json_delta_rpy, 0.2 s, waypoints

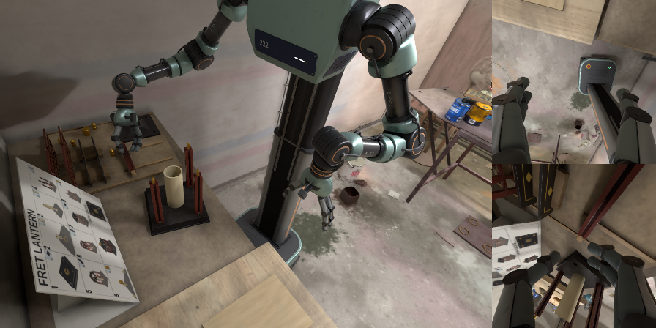R 486 -358 969, 31 44 -84, -89 -18 -42, 41, tips 0 -29 145, 12 28 146, -12 29 146. L 269 286 1055, 0 0 -100, 0 -100 0, 126, tips 0 75 145, 12 -74 147, -12 -74 147. Base. Camera 804 472 1669, -58 -47 -67, -70 71 11

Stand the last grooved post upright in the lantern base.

{"right": {"position": {"x": -7.4, "y": -39.0, "z": -22.8}, "rotation": {"roll": 3.6, "pitch": 14.5, "yaw": -13.6}, "thumb": {"thumb_x": 0.0, "thumb_y": -0.1, "thumb_z": 0.0}, "index": {"index_x": 0.0, "index_y": 0.1, "index_z": -0.1}, "middle": {"middle_x": 0.0, "middle_y": 0.3, "middle_z": -0.1}}, "left": {"position": {"x": -0.1, "y": 0.3, "z": 0.0}, "rotation": {"roll": 0.0, "pitch": 0.1, "yaw": 0.0}}, "base": {"forward": -0.2, "left": 0.2, "turn_left": 0.0}}
